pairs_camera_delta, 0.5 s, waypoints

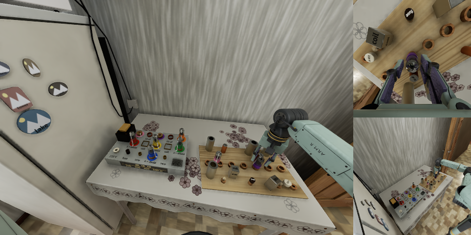R 404 201 564, 0 82 58, -72 -40 57, 41. Base. Head 24 35. Camera 567, 0 -82 -58

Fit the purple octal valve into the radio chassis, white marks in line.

grip=-23 | base forward=+0 left=+0 turn_left=+0.0
